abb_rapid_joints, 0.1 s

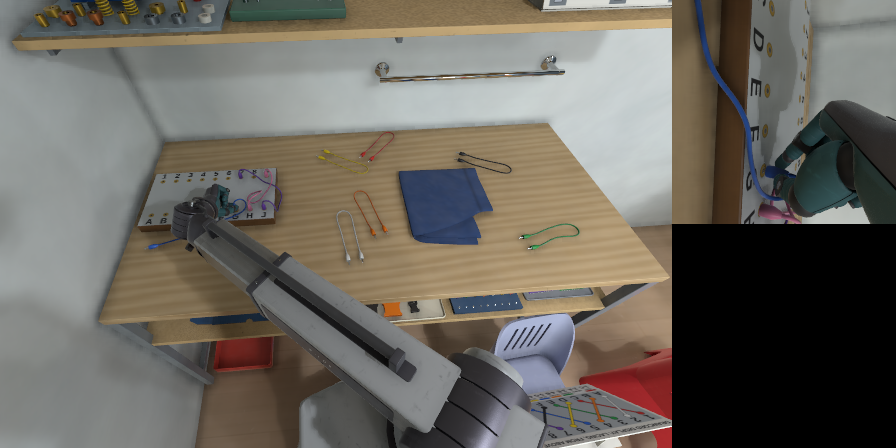R joints -46 81 162 -53 -56 17, 651 421 883, 40 -57 -72, 82 57 0, 0, tips 10 44 120, 16 63 122, 7 34 72, -8 29 64, -17 31 56. Torso joints 635. Base. Head -5 53. Camera 27 167 1606, 60 -5 -80, -8 -100 0
MoveAbsJ [-46.5,81.3,162.1,-53.2,-55.7,17.4], vmax, fine, tool0;
g_MoveTo 0.0;
Set_thumb [10.1,43.9,120.5];
Set_index [16.4,62.5,122.3];
Set_middle [6.5,33.9,71.9];
Set_ring [-7.8,28.6,64.0];
Set_little [-16.9,30.8,56.4];
Set_torso [634.5];
Set_base [0.0,0.0,0.0];
Set_head [-4.6,53.2];

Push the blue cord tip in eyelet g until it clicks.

MoveAbsJ [-46.5,81.2,159.5,-53.2,-55.7,17.5], vmax, fine, tool0;
Set_thumb [19.0,68.0,107.9];
Set_index [19.7,37.0,113.1];
Set_middle [6.6,33.3,70.5];
Set_ring [-8.6,29.2,62.4];
Set_little [-16.1,30.8,57.0];
Set_base [0.1,-0.1,0.0];
